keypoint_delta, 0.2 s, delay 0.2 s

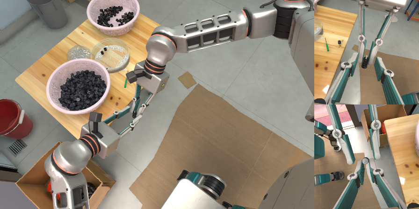R -71 688 279, -33 84 -43, -79 0 61, 13. L -89 669 254, 51 53 67, 79 0 -61, 41. Camera 1383, 0 92 40, 100 0 0

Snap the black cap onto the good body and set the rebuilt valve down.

R500500500491501508510501493 L483532479523450512508451523
